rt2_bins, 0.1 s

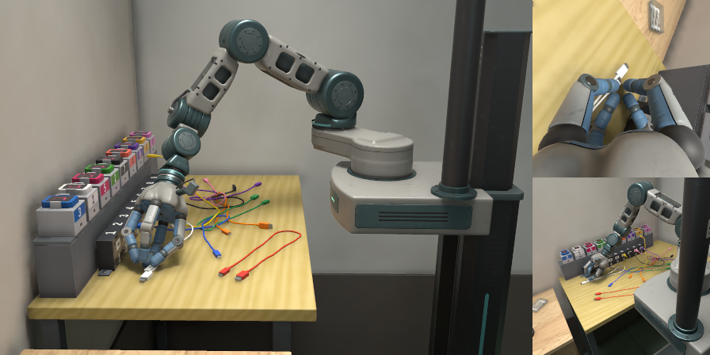R 555 237 25, 17 68 -71, 99 -10 14, 17, tips 0 -18 157, 18 0 158, 0 18 158, -16 0 157. Base. Camera 267 1257 479, 5 -96 -27, -100 -5 0

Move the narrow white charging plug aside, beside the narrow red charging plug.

0 128 128 127 128 128 128 241 128 128 128 127 128 128 128 127 128 129 128 128 128 128 128
